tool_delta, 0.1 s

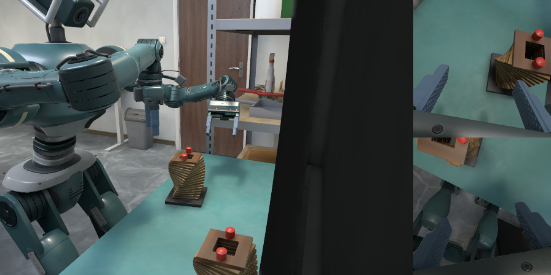R -153 233 803, -1 100 0, 35 0 -94, 80. L 54 297 960, -13 68 -72, -98 0 18, 80. Base. Camera 1281, 0 31 95, 100 -1 0

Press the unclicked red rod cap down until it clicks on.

done
